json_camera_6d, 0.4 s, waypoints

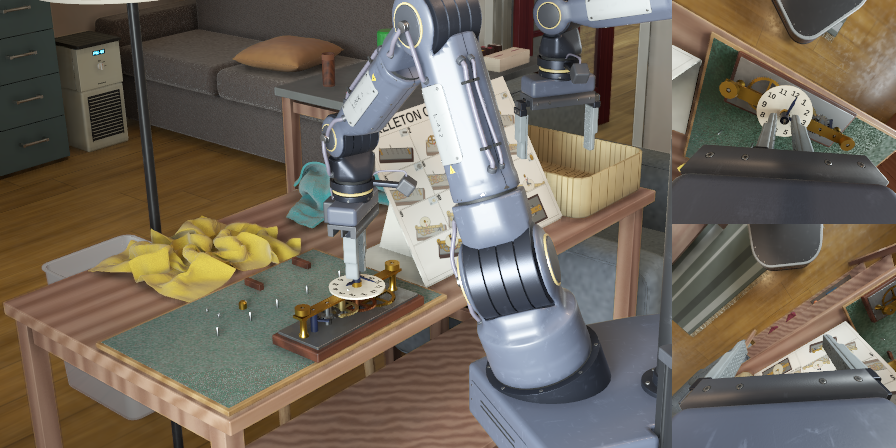R 362 -128 1846, 4 93 37, -96 14 -25, 110. L 31 69 1778, 4 93 37, -35 36 -86, 20. Base. Camera 1632, -4 -93 -37
{"right": {"position": [0.362, -0.128, 1.846], "rotation": [0.279, 0.347, -0.895, -0.960, 0.139, -0.245], "gripper": 0.110}, "left": {"position": [0.031, 0.069, 1.778], "rotation": [0.935, 0.095, -0.341, -0.351, 0.364, -0.863], "gripper": 0.020}, "base": [0.000, 0.000, 0.000]}

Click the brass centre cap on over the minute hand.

{"right": {"position": [0.362, -0.128, 1.846], "rotation": [0.279, 0.348, -0.895, -0.960, 0.138, -0.245], "gripper": 0.110}, "left": {"position": [0.017, 0.048, 1.773], "rotation": [0.935, 0.100, -0.339, -0.351, 0.363, -0.863], "gripper": 0.024}, "base": [0.000, 0.000, 0.000]}
